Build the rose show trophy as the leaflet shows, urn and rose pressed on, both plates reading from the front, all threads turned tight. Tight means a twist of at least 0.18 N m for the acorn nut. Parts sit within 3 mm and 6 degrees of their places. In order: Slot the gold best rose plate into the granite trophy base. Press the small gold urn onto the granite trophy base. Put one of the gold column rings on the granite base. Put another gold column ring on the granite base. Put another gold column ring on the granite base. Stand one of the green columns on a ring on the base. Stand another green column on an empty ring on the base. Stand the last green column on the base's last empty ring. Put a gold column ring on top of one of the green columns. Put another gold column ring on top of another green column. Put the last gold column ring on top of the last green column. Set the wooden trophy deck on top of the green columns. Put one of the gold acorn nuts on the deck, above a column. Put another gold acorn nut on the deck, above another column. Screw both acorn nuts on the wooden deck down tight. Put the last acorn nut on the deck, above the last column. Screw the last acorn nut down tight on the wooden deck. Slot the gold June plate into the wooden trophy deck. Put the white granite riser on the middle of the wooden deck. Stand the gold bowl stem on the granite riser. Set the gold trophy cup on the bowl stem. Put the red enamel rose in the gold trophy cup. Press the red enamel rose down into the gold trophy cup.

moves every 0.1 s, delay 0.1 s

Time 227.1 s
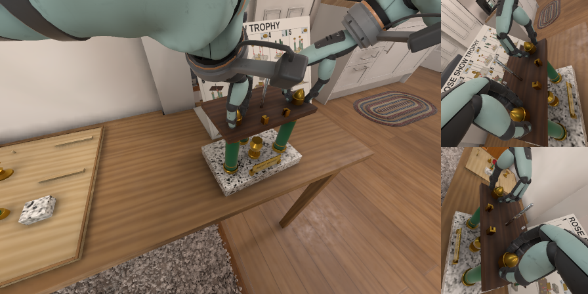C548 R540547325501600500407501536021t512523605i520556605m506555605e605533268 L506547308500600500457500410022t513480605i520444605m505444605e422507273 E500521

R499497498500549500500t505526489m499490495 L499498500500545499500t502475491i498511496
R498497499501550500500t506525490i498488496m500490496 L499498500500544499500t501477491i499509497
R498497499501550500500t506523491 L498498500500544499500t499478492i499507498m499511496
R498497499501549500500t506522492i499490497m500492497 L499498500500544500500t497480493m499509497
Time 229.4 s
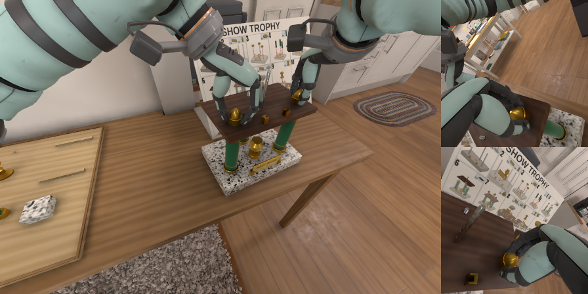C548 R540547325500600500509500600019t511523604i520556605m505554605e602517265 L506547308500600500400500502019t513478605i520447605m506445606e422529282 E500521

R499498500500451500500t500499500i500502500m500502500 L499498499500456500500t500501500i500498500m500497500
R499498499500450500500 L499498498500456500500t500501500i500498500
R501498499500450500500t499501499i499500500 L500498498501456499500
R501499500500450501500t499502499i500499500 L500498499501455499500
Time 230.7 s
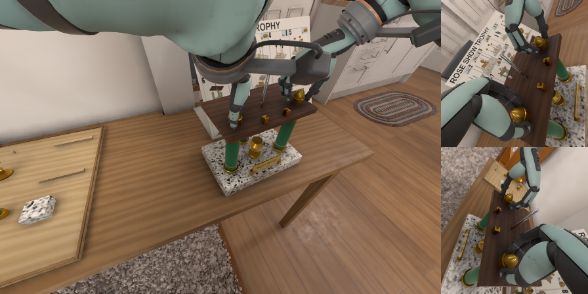C548 R539546325500600500400500509023t511521604i520557605m505556605e600534272 L506546308500600500480500402026t513480604i520442605m506441606e427501271 E500521

R499499498500513500500t502509498i500496499m501496499 L499499498500511500500t501491498i499505499m499506498
R500498498500525500500t503522493i499490497m500490496 L499499498499522500500t502479494i498511497m499512496
R499498499500539500500t505533486i498484495m499485493 L499498499499535500500t503468486i498516494m499516493
R498498499501547500500 L499498499500543500500t503468485i498515495m499515493
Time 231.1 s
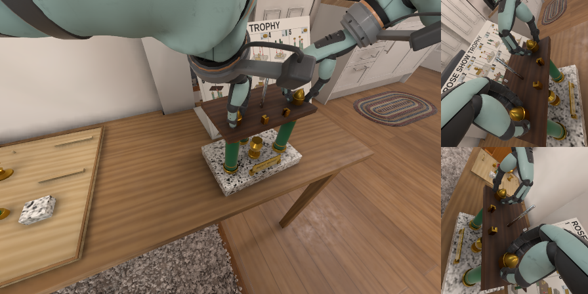C548 R540547324500600499405501530018t511524604i520555605m505554604e604533269 L506547308499600499463499407019t514477604i520446605m505445604e423505272 E500521

R498498498501549500500t505529487 L498498499500544499500t502468485m500515493
R499498499500549500500t505527489i499488496m500489496 L498498500500544499500t502471487
R499498499500550500500t505524491i499489497m501491497 L499498501500545499500t501474489i498512496m500513494
R498498499501550500500t505520493i499491497m501492497 L499498500500545499500t500478492i499509497m499511496
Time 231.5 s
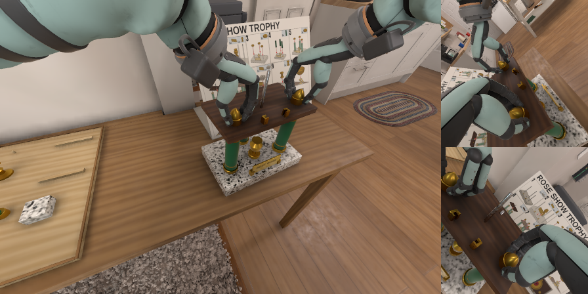C548 R540547324500600499450501586016t510525604i520554605m504553604e608526263 L506547307499600500414499450016t515475604i520447604m506446605e417520277 E500521

R498498499501550500500t504516495i498493498m500494498 L499499500500545500500t498482494i499507498m499509497
R499497500501539500500t505513496i499495498m500495498 L500499500500534500500t497486496i499505499m500507498
R499497500500518499500t504510498i499496499m500497499 L500498500499516499500t497489497i499503499m500505498
R499498500500504499500t504509498i499497499 Lt496492497i500502499m500504498
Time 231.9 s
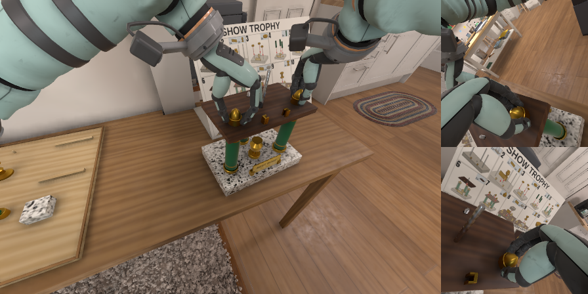C548 R540547325499600500517500598018t510524604i520554605m505553605e601516265 L506547308499600501400499509017t515476604i520447605m505446605e423529282 E500521

L500499500t496493498m500503498
Rt504511497 Lt496491497m500504498
R500499499500500500500t504512497 L499498499t497489497i499503499m500505498
hold
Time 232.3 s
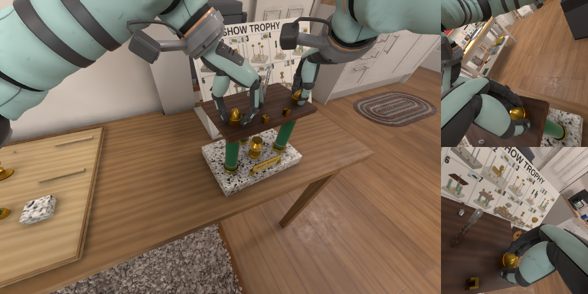C548 R540547325500600500521500598019t511523604i519554605m505554605e600515266 L506547308500600500401500513018t514477604i520446605m505446605e424530282 E500521

Lt498489497i499504499m500506498
R499498500
R500499499 L499499499
R500499499
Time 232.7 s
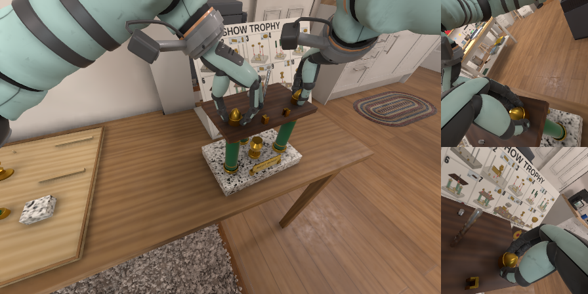C548 R540547324500600500521500598018t512523604i519555605m506554605e600515265 L506547307500600500401500513018t514476604i520446605m506445605e423530282 E500521

hold
hold
R498498500500492499500t501508498i500497499m500498499 L500498500500493500500t499492498i500503499m500505498
R498498500500481499500t500502500i500499500m500499500 L501498501501483500500t500498500i500501500m500501500
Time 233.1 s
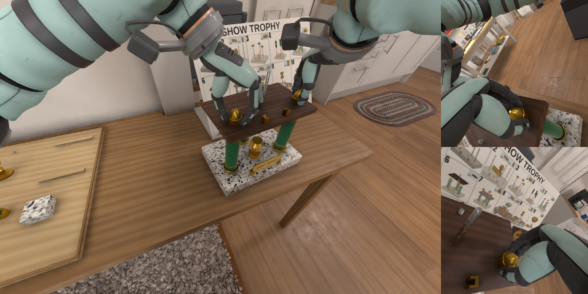C548 R540547324500600500519500598018t512524604i519555605m506554605e600515265 L506547307500600500401500511018t513476604i520446605m506445605e423530282 E500521

R498498500499468500500t500499500i500501500m500501500 L500499501501471501500t500501500i500499500m500499500
R498499500499456500500t500499500i500502500m500501500 L500499500500461500500t500501500i500498500m500498500
R500499499500452501500t500499500i500502500m500502500 L500498499500457500500
R500498499500451501500 L499498499500456500500m500499500
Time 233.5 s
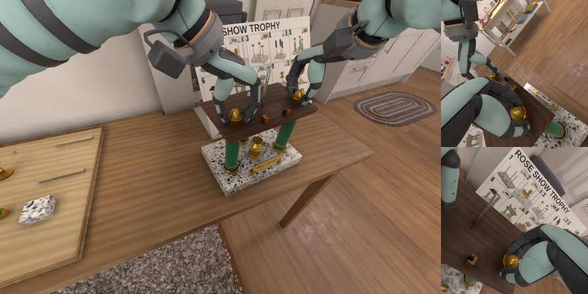C548 R539547324501600499465501594023t512521605i520557605m505555605e606522264 L506547308499600500407499463022t513479604i520445605m506444605e418524279 E500521

R500498499500451500500i500499500 L499498498500456499500
R500499499500451500500t500501499i500499500 L500498498500456499500
R500499499500451501500 L500498499500456500500
R499499499500454501500m500501500 L499498499500459500500
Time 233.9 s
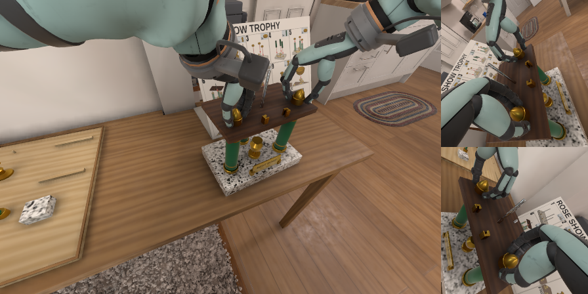C548 R540546324501600500411501545023t512521604i520557605m505557605e607531266 L506547308500600499451499413022t513479604i520444605m506443605e420510274 E500521

R499499499500471500500t500499500 L499498499501475500500
L500498499501492501500
Lt501498499
L499498498500500500500t501497499
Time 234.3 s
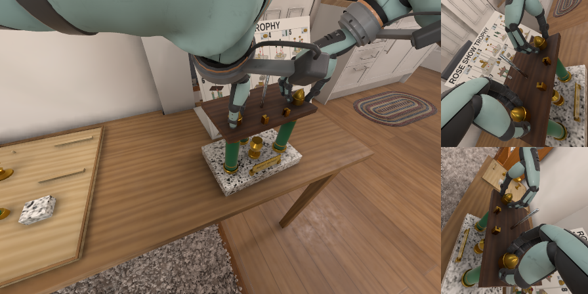C548 R539547324500600500401500511024t512520604i520556605m505557605e601534271 L506547308500600500480500402023t512480604i520444605m506443605e427501271 E500521

Rt500501500
R499498499500501500500t500502500i500499500m500497500 L500498499500501500500t500501500i500501500m500502500
R499498499500508500500t500504500i500497500 L500499499500508500500t500495499i499501500m499503499
R499499499500518500500t501502500i500500501m500499500 L500499499500517500500t501483496i499507498m499508497
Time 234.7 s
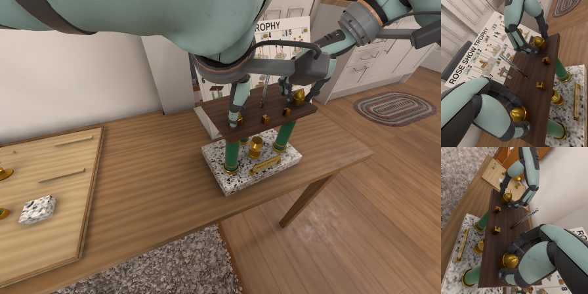C548 R539547325500600500401500514023t512521604i520556605m505556605e601534271 L506547308500600500477500403022t513480604i520445605m506444605e427501271 E500521

R499499498500532499500t502514497i499495499m500495498 L499499499500529500500
R500498499500544499500t503526490i499489496m499489495 L499499499499539500500t502482495i499507498m500507498
R500498499501549500500t504530487i498485494m499486493 L499498499500543499500t502479493i499509498m500508497
R499498499501550501500t503526489i498488495m499488494 L499499499500544499500t502477492i498510497m500510496
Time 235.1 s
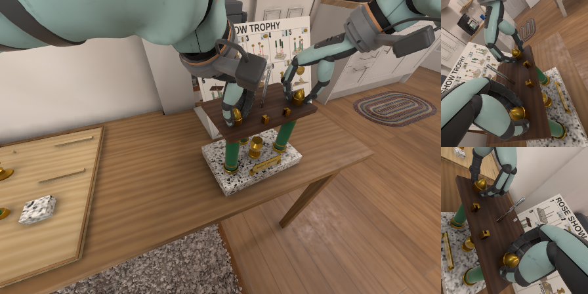C548 R540547324501600499423502563018t513524604i520554605m505554605e607531266 L506547308499600499435499424018t513476604i520446604m505446604e420511274 E500521

R499497499500549501500t502525490i498487496m500487495 L499499499500545500500t502476490i498511496m500511495
R499497499500549500500t502524491i498489497m500488496 L500499500500545500500t502474489i498515495m500514494
R499497499501550500500t502521492i499489497m500489496 L500499499499544499500t502475491i498514496m499513495
R500497500501546500500t502518494i499491498m499491497 L500499499499541499500t502477491i498512496m499512495
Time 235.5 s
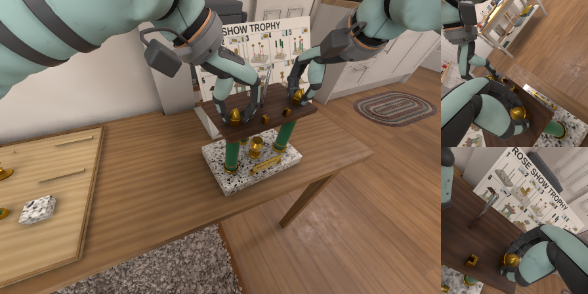C548 R540547324500600499488501599018t512524604i520554605m505554605e606522263 L506547308499600500401499483017t513476604i520446605m506446605e418524279 E500521

R500497500501528500500t501514496i499494498m500493497 L500499499500525500500t502479493i498511497m499511496
R499497499500510499500t501512497i499496498m500495498 Lt501483494i499509497m500508497
Rt502510498i499498499m500497499 L500499499500501501500t500486496i499507498m501506498
R500497499500500500500t502508498 Lt499488497i499506498m501505498
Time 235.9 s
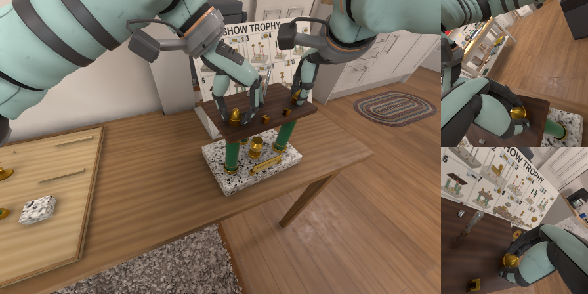C548 R540547324500600500523500597019t512523604i520553605m505555605e600515265 L506547308500600500401500514017t514476604i520446605m505447605e424529282 E500521

Rt502510497i499497499m500495498 L500499499500500500500t499490498m500504499
R500498499500499500500t501507499i499498500m500497499 L500499499500499500500t499492498i500504499m500503499
R500498499500491500500t500502500i500499500m500499500 L500499499500492500500t500497499i500501500m500501500
R500498499500481500500t499500500i501500500m500501500 L500499499501483500500t501500500i500499500m500499500
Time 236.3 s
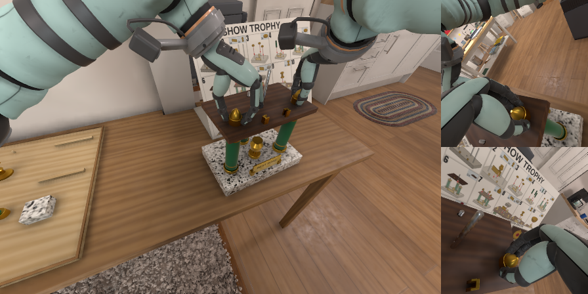C548 R540547324500600500520500598020t512522604i520554605m505555605e600515265 L506547308500600500401500511019t513477604i520446605m505446605e424529282 E500521

R500499499499468500500t499499500i500501500m500502500 L500499499501471500500t501501500i500498500m500499500
R500499499499456500500t499498500i500502500m500503500 L500499498500460500500t501501500i500498500m500498500
R501499499500450500500i500503500 L500498498500456500500t501501500i500498500m500498500
R500499499500449501500 L500498499500455500500
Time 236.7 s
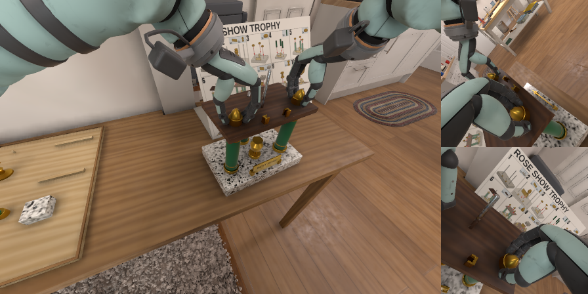C548 R540547324501600499466501594024t512520605i520556605m505557605e606522264 L506547308499600500407499462023t513479604i520444605m505444605e418524279 E500521

R500498499500449501500 L499498499500455499500
R500498499500449501500 L499498499500455499500
R499499499500449500500 L500498498500454500500
R499499499500453500500t501500500 L500498498500457500500m500499500
